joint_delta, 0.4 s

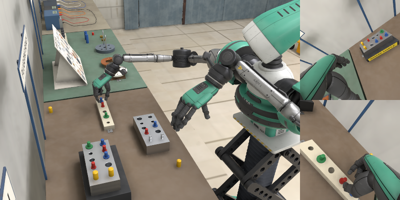R joints 63 62 -46 59 86 -58 -24, 602 -520 69, 2 1 -100, 98 18 2, 12, tips 15 27 124, 16 66 126, 7 43 74, -10 40 66, -21 39 60. L joints 117 51 -76 116 81 -96 63, 458 137 331, 0 0 -100, -100 0 0, 96, tips 15 12 123, 21 -106 124, 4 -106 125, -13 -107 122, -28 -104 102. Torso joints 260. Base. Camera 869 822 880, -32 -80 -52, -93 37 0

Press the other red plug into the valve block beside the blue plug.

R491502501504499512505501t500500500i500500500m500500500l500500500 L500500500500500500500500
